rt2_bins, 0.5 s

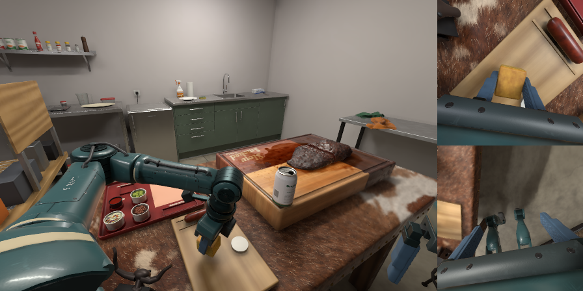R 390 -107 229, 0 0 -100, 0 -100 0, 110. L 360 286 72, -4 26 -97, 99 13 -1, 45. Base. Camera 103 56 499, 73 56 -39, 61 -80 0

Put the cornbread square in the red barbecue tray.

0 128 128 128 128 128 128 0 131 209 150 127 127 102 154 128 128 128
